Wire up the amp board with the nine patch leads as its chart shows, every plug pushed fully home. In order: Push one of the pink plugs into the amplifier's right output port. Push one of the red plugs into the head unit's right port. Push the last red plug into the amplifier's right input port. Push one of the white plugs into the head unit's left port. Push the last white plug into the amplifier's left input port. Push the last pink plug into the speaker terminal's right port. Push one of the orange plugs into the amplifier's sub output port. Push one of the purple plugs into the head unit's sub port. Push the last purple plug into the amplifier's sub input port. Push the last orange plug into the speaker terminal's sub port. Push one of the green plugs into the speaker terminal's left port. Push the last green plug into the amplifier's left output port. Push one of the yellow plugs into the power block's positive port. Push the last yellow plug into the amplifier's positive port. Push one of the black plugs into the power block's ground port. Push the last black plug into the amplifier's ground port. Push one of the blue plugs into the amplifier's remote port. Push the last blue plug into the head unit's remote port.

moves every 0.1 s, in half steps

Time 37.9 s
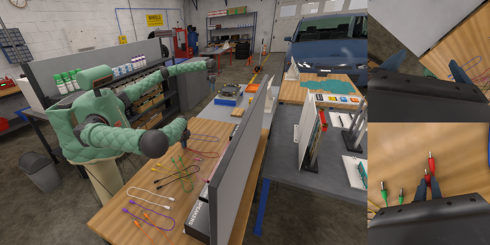C530 R480699508500600500567500574013e454602392 L549637632499600500509500400110e437601689

R503406496500496500500e486456496
R511380492500484500500e479442491
R520370487500474502500e478448488
R527366482500466502500e478456488
R533364481500462500500e479458493
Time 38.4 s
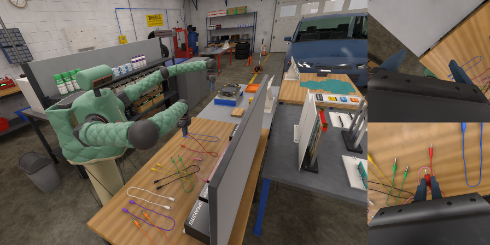C530 R485667505500600500550500586013e447588388 L549637632500600500509500400110e437601689

R533370481500460500500e483464495
R536366479500460500500e484464498
R534368479500460500500e488468502
R532370479500460500500e491470507
R534366479500458500500e494472511
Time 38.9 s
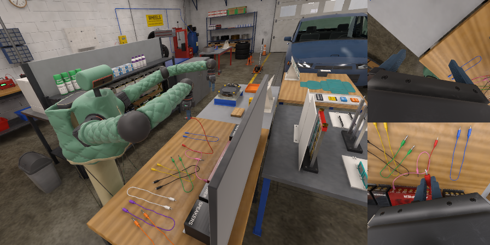C530 R494633500499600500516500599013e441577386 L549637632499600500509500400110e437601689

R534364479500458500500e498472516
R534366479500460498500e501472520
R534368479500460498500e504472525
R534366479500460500500e508472530
R534366479500458500500e511472536
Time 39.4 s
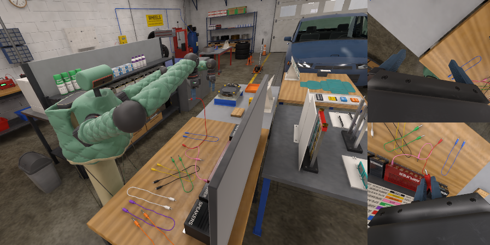C530 R504598495499600501478499598013e438568389 L549637632499600500509500400110e437601689

R531366481500458500500e504458541
R525368482498458498500e489432547
R502368488498450498500e473414546
R470378497500442498500e460412538
R425412511500440498500e463442517
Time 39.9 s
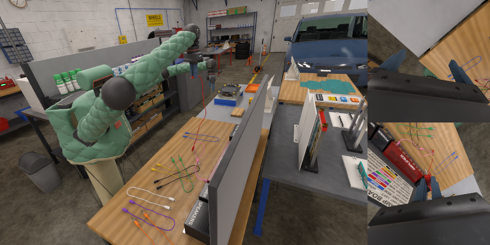C530 R504566493500600500437500578013e430549397 L549637632499600500509500400110e437601689

R389452525500444500500e476476496
R371490533500448500500e488500486
R377512536502454502500e498510488
R409546551502446502500e526526502
R451572565500436502500e555540521
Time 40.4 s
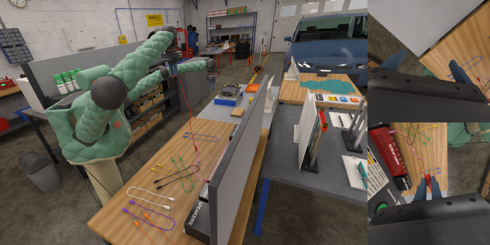C530 R477568504501600500408501538013e425546393 L549637632500600500509500400110e437601689

R512590565500438502500e577554538
R560594558502446502500e586564548
R586592548502454502500e585568552
R592588545502458498500e581566553
R589586540500460498500e575566554
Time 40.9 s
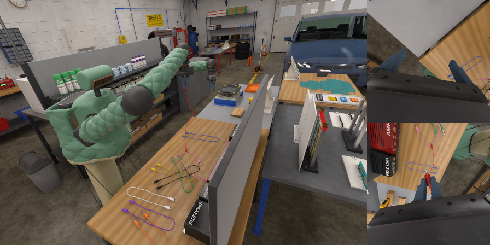C530 R495592519499600500400499494013e443560404 L550637632499600500509500400110e438601689

R585588538500460498500e570568555
R583594537500460498500e566572557
R583596537500460498500e562572556
R581602537500460498500e558576556
R578604534502460498500e554576555
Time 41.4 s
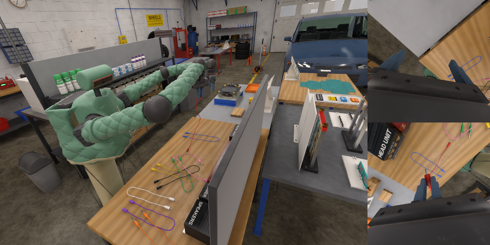C530 R518618529499600500410499457013e458576416 L549637632499600500509500400110e437601689

R574610532502458498500e550580554
R568608529500460498500e546578556
R565612526500460498500e542580555
R562618528500460498500e539580559
R563616522500462498500
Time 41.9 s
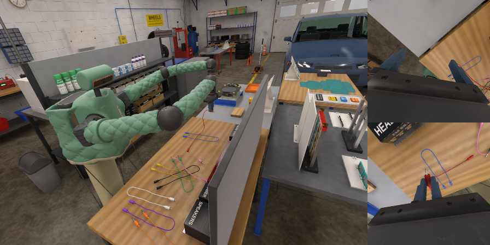C530 R536648537499600500431499428013e469594428 L549637632500600500509500400110e437601689

R564618520500464498500
R565618510502468498500
R567618500502472498500
R569612484500482498500e521594548
R569606472
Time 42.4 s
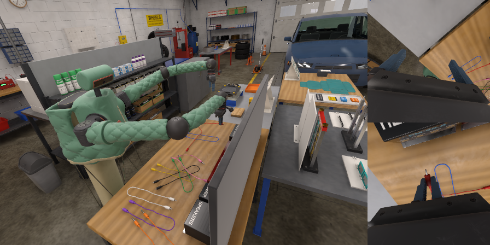C530 R554679538499600500450499413013e474614437 L549637632499600500509500400110e437601689

R562600465500498498500
R552582468
R537562473
R523542481
R510516489
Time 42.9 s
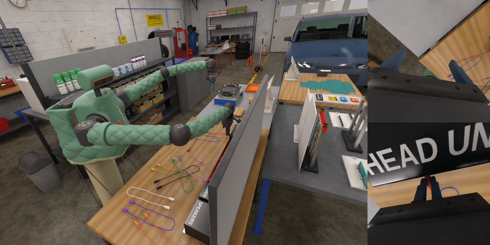C530 R565697532499600500451500413013e476627441 L549637632499600500509500400110e437601689

hold
R498496498
hold
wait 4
R496494497
hold
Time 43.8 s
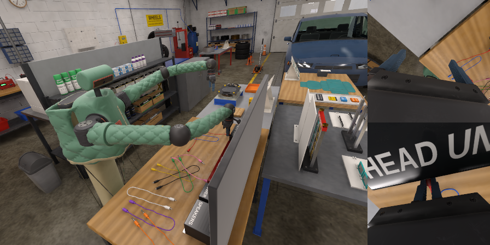C530 R565697532499600500451500413013e476627441 L549637632499600500509500400110e437601689

hold
hold
R500498498
R505498495
R507496493
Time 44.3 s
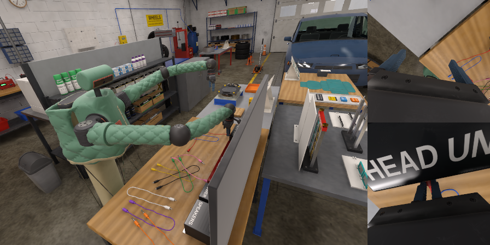C530 R566697531499600500451500413013e476627441 L549637632499600500509500400110e437601689

R507496493
R507496493
R505496493
R507496493
R507498493
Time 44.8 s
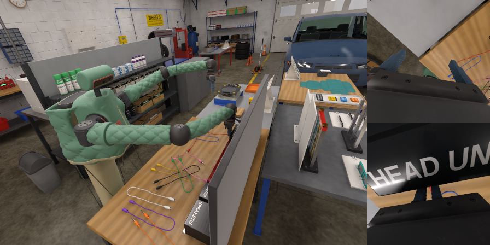C530 R568697530499600500451500413013e476627442 L549637632500600500509500400110e437601689

R509498491
R509498491
R509498491
R512498490
R512498490
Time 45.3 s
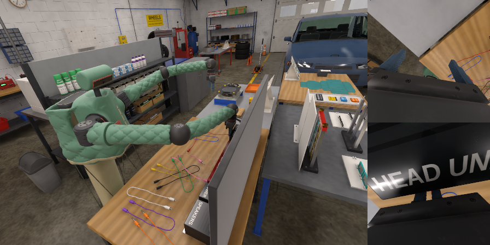C530 R569697529499600500451499413013e476628443 L549637633500600500509500400110e437601689

hold
hold
R505498493
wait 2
R507498493
R509498491
hold
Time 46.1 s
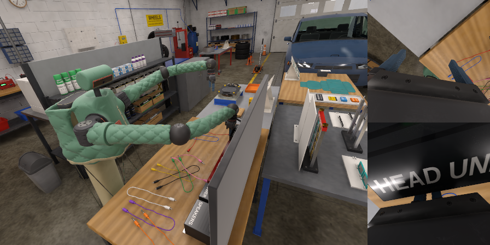C530 R570697529498600500451499413013e476628444 L549637632500600500509500400110e437601689

hold
R503498494
R498498498501500496513
hold
hold
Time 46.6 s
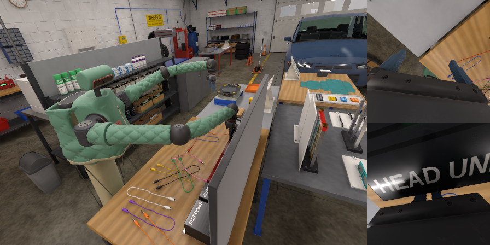C530 R570697529499600500451500413019e476628443 L550637632499600500509500400110e438601689

hold
R494492499
R494476501
R490460500
R478434497500508500500
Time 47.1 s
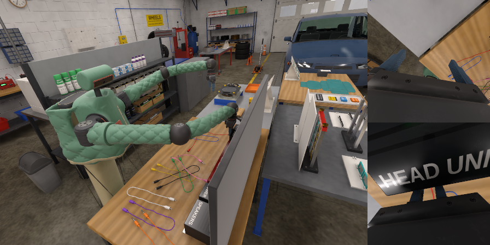C530 R569693529500600500451500413026e476625442 L549637632500600500509500400110e437601689

R459420492500518500510
R426430478500536500500
R396460466500554500500
R381480455500566500500
R379496457500568502500e474492421
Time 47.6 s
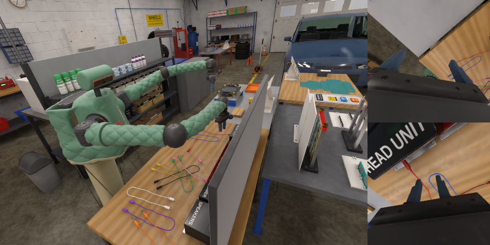C530 R549680523501600500423501436036e471617423 L549637632500600500509500400110e437601689

R376502454500572502500e472494423
R375504456502572502500e468498422
R377508457502570502500
R377512457500570502500
R379514457500568502500
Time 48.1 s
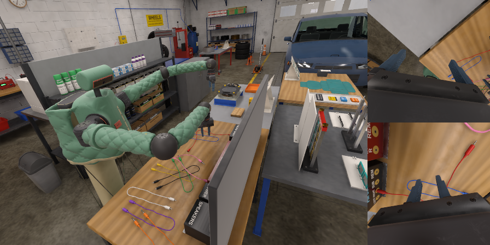C530 R517682513501600500400501496036e460614400 L549637632499600500509500400110e437601689

R379516457500568502500
R383520458500566502500e466510444
R397520462500558502500e471508455
R423514472502542502500e477508466
R448510482502528502500
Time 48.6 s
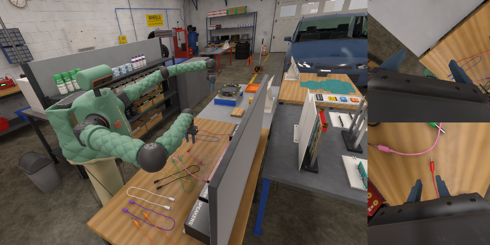C530 R490687503500600500411500546036e450614384 L549637632500600500509500400110e437601689

R473504490500514502500
hold
R498498500500502500500
R498498500
hold
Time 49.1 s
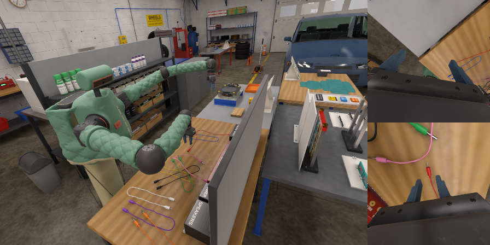C530 R487688502500600500415500553036e449615383 L549637632499600500509500400110e437602689

hold
R498506498
R498516500
R498534502500502500500
R500548502500504500500
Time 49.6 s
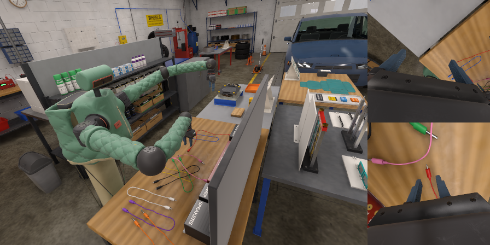C530 R487693503500600500415500553036e450617383 L549637632499600500509500400110e437602689

R500554502
R498552500
R496540499
R496526497
R498508500500502498500
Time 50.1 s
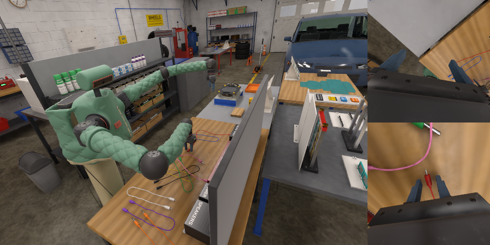C530 R487704503499600500416500554036e451624384 L549637632499600500509500400110e437602689

hold
R498498500
R498498498500500500464
hold
hold
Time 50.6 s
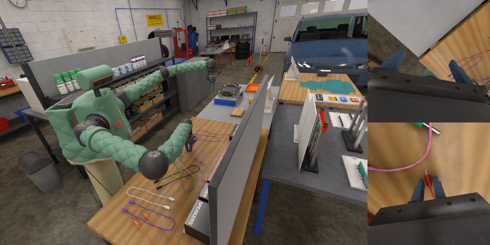C530 R487704503500600500416500555014e451624384 L549637632499600500509500400110e437602689

hold
hold
hold
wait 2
R498480498
R498460498500498500500e502480502
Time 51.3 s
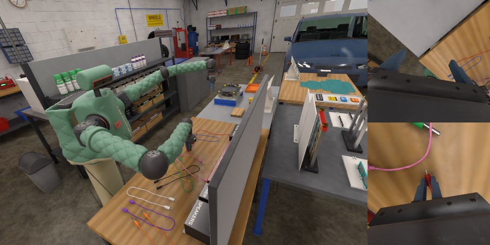C530 R488702503500600500416500555013e451623384 L549637632499600500509500400110e437602689

R504428499500492500500e501462504
R518408499500482500500e501458504
R553418498500454500500e510472516
R583450497500426500500e520490529
R600482495500412500500e523504532
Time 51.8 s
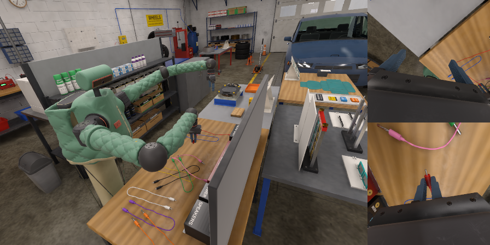C530 R501685503500600500401500517013e452614386 L549637632500600500509500400110e437601689

R604496494500410500500e528512541
R602502496500410500500e530516543
R600502495502410498500e530522543
R598502495502410498500e531524547
R600508493500410498500e532522554
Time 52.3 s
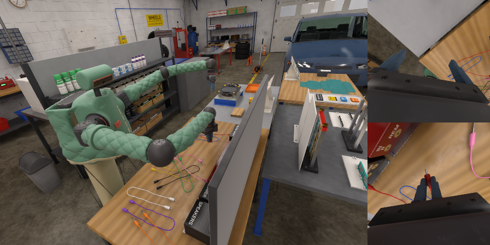C530 R528686501499600500421499439013e458617395 L549637632500600500509500400110e437601689

R597524491500420498500 Le514504488
R591542486500436498500
R567548484500458498500
R537546485
R514524490
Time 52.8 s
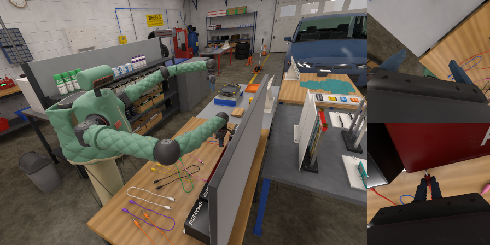C530 R546697498499600500451500413013e463623403 L550637632499600500509500400110e437601689

R501508494
hold
hold
hold
R502498498
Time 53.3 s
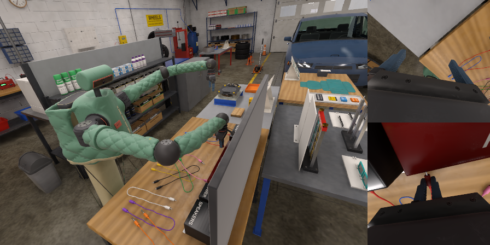C530 R546697498499600500451500413013e463624403 L549637632499600500509500400110e437601689

R505498497
R507496495
R507496493
R507496493
R507498493
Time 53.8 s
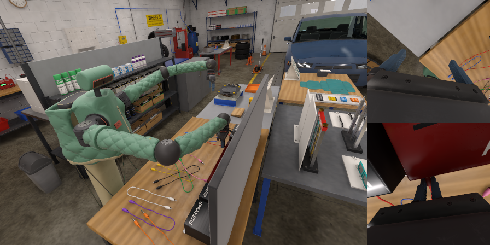C530 R548697497499600500450500413013e463624404 L549637632500600500509500400110e437601689

R507498493
R509498491
R511498492
R509498491
R511498492
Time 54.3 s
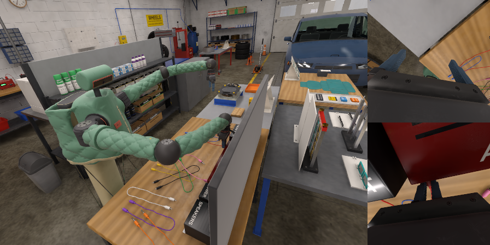C530 R550697496498600500450499413013e464624405 L549637632500600500509500400110e437601689

R514498490
hold
hold
R507498495
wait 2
R503498496
R500498498501500496513
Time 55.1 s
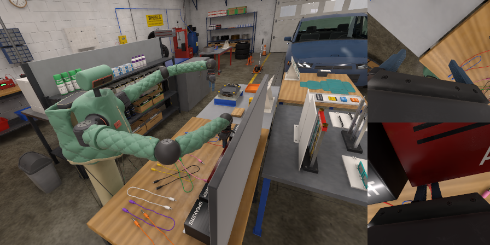C530 R551697496498600500450499413013e464625405 L549637632499600500509500400110e437601689

R498498500
hold
hold
hold
R494482499
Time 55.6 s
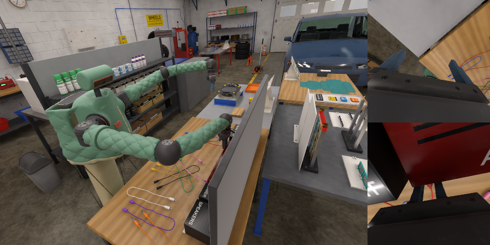C530 R551697496500600500450500413026e464624404 L550637632499600500509500400110e437601689

R494466499
R485440492
R473420482500498500510
R450424456
R428452428
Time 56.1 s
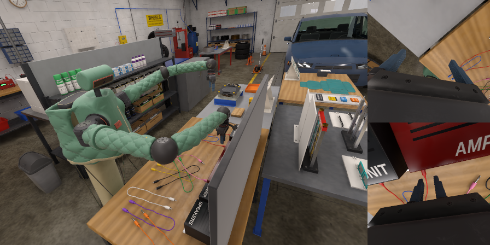C530 R545683492500600500451500413027e459617397 L549637632499600500509500400110e437601689

R416478404500498500500
R414492400e437498411
R413498397500498502500
R414498402500498502500
R414500402500498502500
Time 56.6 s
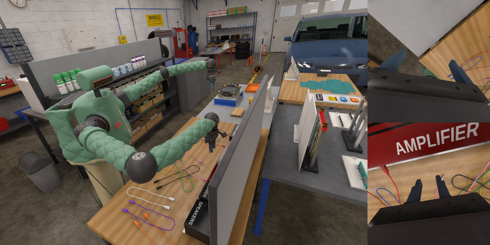C530 R524680467501600500453500412036e440616371 L549637632499600500509500400110e437602689

R414502400500498502500
R414502400500498502500e413508424
R414502402500498502500e413508432
R413504397500498502500e405512433
R414506402e402514438
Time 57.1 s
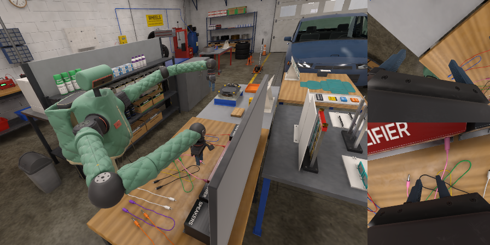C530 R501681442500600500455500411036e413617350 L549637632500600500509500400110e437601689

R416508402500498502500e399512444
R416506402500496500500
R416508402
R412510399500498502500
R416510404500498502500
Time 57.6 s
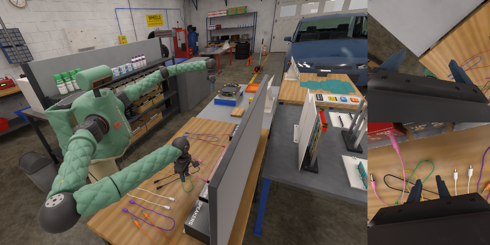C530 R479684416500600500457500410036e381622335 L549637632500600500509500400110e437601689

R418510404
R419512408500498500500
R424512415
R440508432
R459506453498498502500
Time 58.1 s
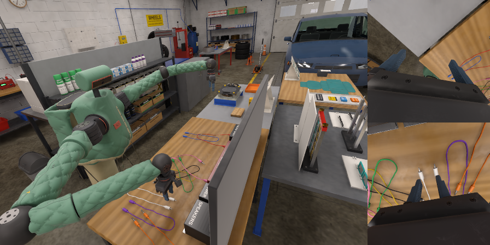C530 R459687393500600501458501409036e349626330 L549637632500600500509500400110e437601689

R477502476
R491500493
R498496500500500500500
hold
R498496502
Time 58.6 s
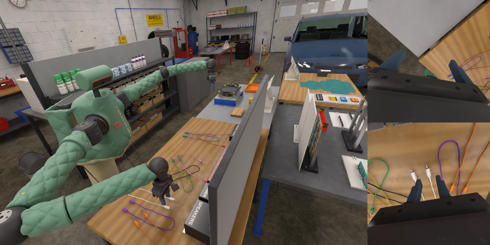C530 R456688390500600500459500409036e345627330 L550637632499600500509500400110e438601689

hold
hold
R499498506
hold
hold
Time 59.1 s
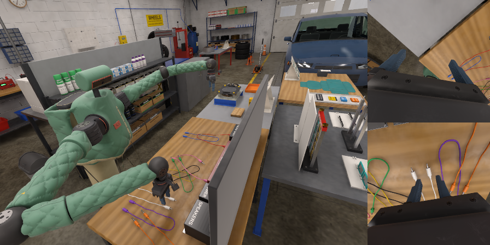C530 R456688390500600500459500409036e345627330 L549637632499600500509500400110e438601689

hold
R498504502
R496514501
R494532501
R494546501
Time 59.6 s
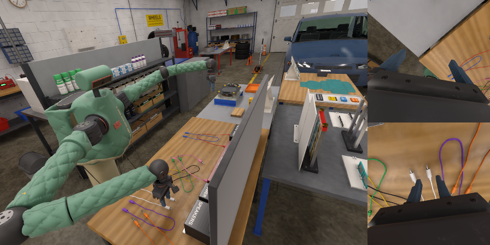C530 R456693390500600500459500409036e345627330 L549637632500600500509500400110e438601689

R494552501
R496550501
R496540501
R498524502
R498508502
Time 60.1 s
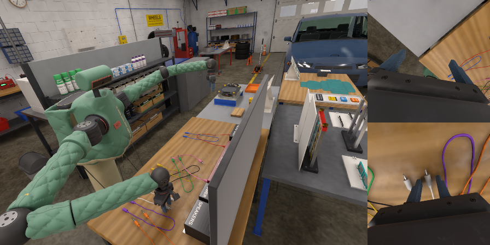C530 R455704391499600500459500409036e346628330 L549637632499600500509500400110e438601689

hold
hold
R498496500500498500464
hold
R500498500500500500500
hold
